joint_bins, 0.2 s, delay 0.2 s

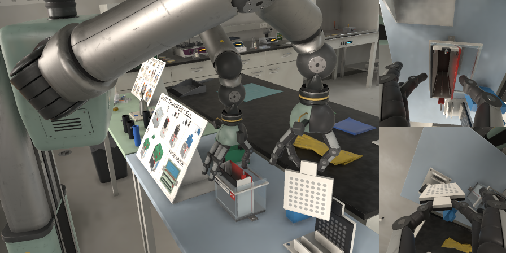R joints 119 26 -126 95 -65 24 17, 572 -176 268, 1 0 -100, -76 65 0, 30, tips 0 -26 145, 23 78 145, 0 22 146, -23 78 145. L joints 105 15 -122 110 -58 5 18, 450 55 148, -1 -1 -100, 96 28 -2, 64, tips 0 42 145, 23 -84 142, 0 -39 146, -23 -85 142. Torso joints 812. Base. Camera 232 -805 643, 10 92 -37, 99 -14 -7

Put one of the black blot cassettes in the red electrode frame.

139 116 127 136 137 137 65 32 128 128 128 128 128 128 128 128 128 128 128 128 139 135 129 124 124 142 116 152 128 128 128 128 126 126 128 128 128 128 126 126 129 128 128 128
